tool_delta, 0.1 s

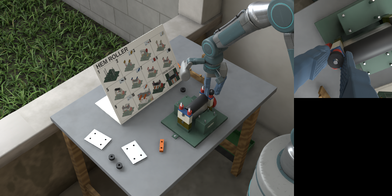R 231 1039 1043, 0 100 0, -100 0 -3, 23. Base. Camera 1189, -2 72 70, 100 3 0

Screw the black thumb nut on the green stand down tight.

R495499500500499543477 B500500500
